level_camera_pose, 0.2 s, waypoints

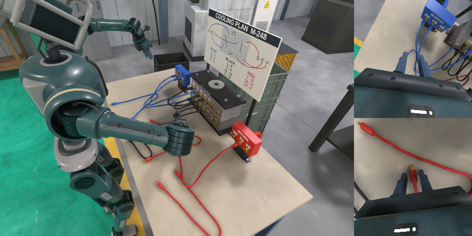R -10 791 734, -12 87 48, 97 1 23, 31. L -169 518 1145, 27 92 29, 71 1 -70, 28. Base. Camera 808, 0 67 75, 100 -1 0
R497698434488587548597501523031 L458629536527592529571501430028 B500500500

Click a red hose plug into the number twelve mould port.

R497698434489587548597501522000
